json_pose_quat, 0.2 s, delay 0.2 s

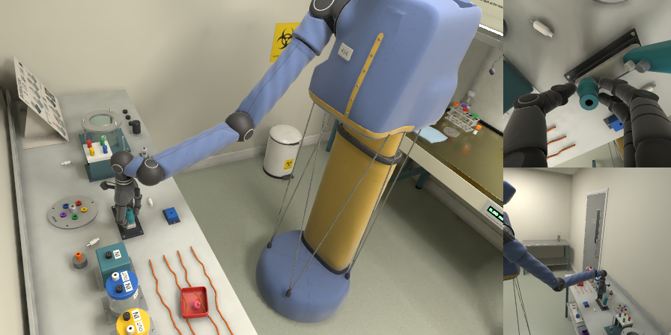R 927 -199 75, -2 -2 -100, -69 -73 3, 40, tips 0 -32 177, 15 30 178, -15 30 178. Base. Camera 1231 767 1137, -52 -58 -62, -81 57 14
{"arm": {"position": [0.927, -0.199, 0.075], "rotation": [0.012, 0.929, -0.370, -0.005], "gripper": 0.040, "thumb": [0.000, -0.032, 0.177], "index": [0.015, 0.030, 0.178], "middle": [-0.015, 0.030, 0.178]}, "base": [0.000, 0.000, 0.000]}

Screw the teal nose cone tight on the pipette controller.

{"arm": {"position": [0.926, -0.198, 0.076], "rotation": [0.011, 0.998, 0.059, 0.004], "thumb": [0.000, -0.031, 0.176], "index": [0.015, 0.031, 0.178], "middle": [-0.015, 0.031, 0.178]}}
